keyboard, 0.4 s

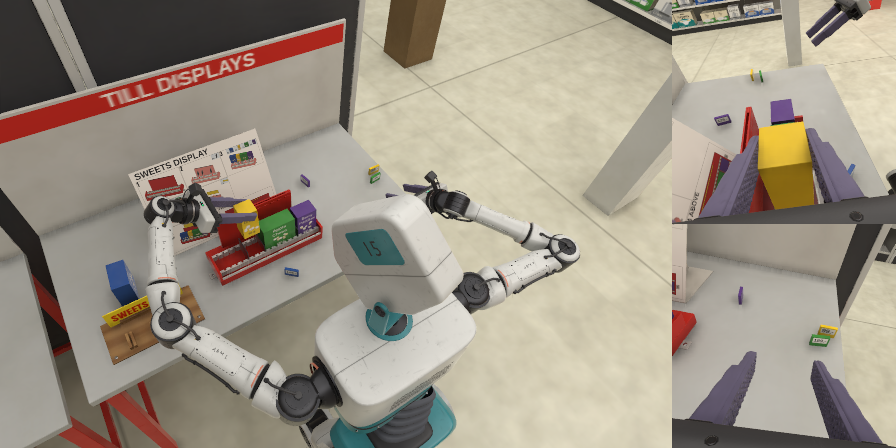R 257 1079 980, -48 57 66, 81 0 59, 64. L -207 1010 829, 73 50 46, 54 -1 -84, 50. Base. Camera 2108, 4 79 61, 100 -5 0

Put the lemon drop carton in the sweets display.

L> d2 f13 w3 x13
